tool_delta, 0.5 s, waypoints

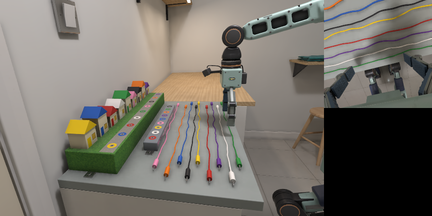R 228 265 656, 0 100 0, 21 0 98, 138. Base. Camera 303, -2 31 95, 100 5 0

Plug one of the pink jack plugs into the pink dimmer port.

R551443477517484542437 B500500500
